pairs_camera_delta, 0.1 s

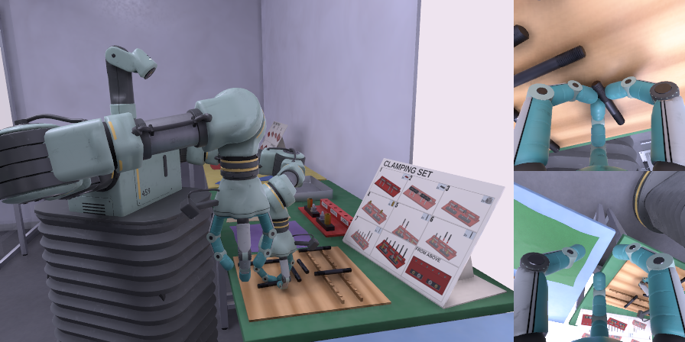R -22 153 621, 3 98 21, -9 -20 97, 40, tips 0 -29 147, 24 14 147, -24 14 147. L 54 289 965, 3 98 20, 31 19 -93, 9, tips 0 16 132, 8 -7 130, -8 -7 130. Base. Camera 486, -3 -98 -20

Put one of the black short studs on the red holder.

R: position x=+0 y=+0 z=+0 grip=-1 thumb thumb_x=+0 thumb_y=+0 thumb_z=+0 index index_x=+0 index_y=+0 index_z=+0 middle middle_x=+0 middle_y=+0 middle_z=+0 | L: position x=+0 y=-1 z=+0 rotation rx=+0.1 ry=-0.1 rz=+0.0 grip=-9 thumb thumb_x=+0 thumb_y=-6 thumb_z=-3 index index_x=-4 index_y=+4 index_z=-3 middle middle_x=+4 middle_y=+4 middle_z=-3 | base forward=+0 left=+0 turn_left=+0.0
